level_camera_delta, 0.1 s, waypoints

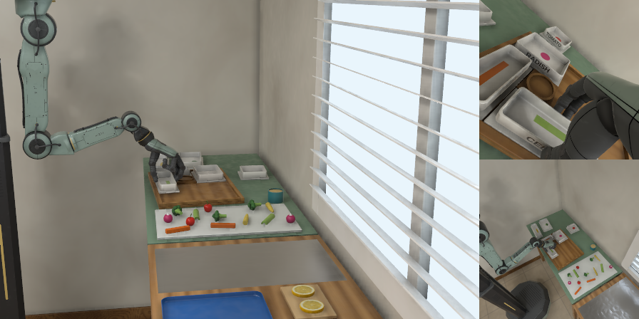R -284 691 2418, 1 100 -1, 97 -1 23, 57, tips 20 17 149, 31 93 150, 8 93 150, -14 52 67. Base. Camera 743, 0 25 97, 100 0 0

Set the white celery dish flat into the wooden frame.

R499502500500500500486t501516498i499492499m500492499r500499500 B499500500
